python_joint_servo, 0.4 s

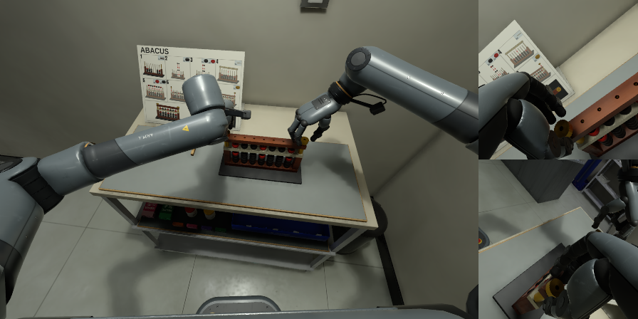R joints 53 68 -48 96 115 -76 -65, 551 -211 182, 1 0 -100, -15 99 -1, 29, tips 17 24 124, 26 70 125, 6 69 125, -13 41 66. L joints 53 42 -59 111 34 -79 65, 590 25 184, 0 -1 -100, -99 17 0, 29, tips 17 -24 123, 26 -70 124, 6 -70 124, -13 -40 66. Torso joints 686. Camera 125 -2 634, 62 -2 -79, -3 -100 0
right.servo_j([0.920, 1.180, -0.840, 1.683, 2.004, -1.320, -1.140])
right.gripper.move(0.029)
right.move_thumb(0.017, 0.024, 0.124)
right.move_index(0.026, 0.070, 0.125)
right.move_middle(0.006, 0.069, 0.125)
right.move_ring(-0.013, 0.041, 0.066)
left.servo_j([0.930, 0.735, -1.035, 1.941, 0.594, -1.373, 1.136])
left.gripper.move(0.029)
left.move_thumb(0.017, -0.024, 0.123)
left.move_index(0.026, -0.070, 0.124)
left.move_middle(0.006, -0.070, 0.124)
left.move_ring(-0.013, -0.040, 0.066)
torso.move(0.686)

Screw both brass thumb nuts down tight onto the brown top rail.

right.servo_j([1.068, 0.948, -0.893, 1.409, 1.993, -1.782, -1.713])
left.servo_j([0.983, 0.490, -1.055, 1.768, 0.454, -1.849, 1.708])
left.move_index(0.025, -0.070, 0.124)
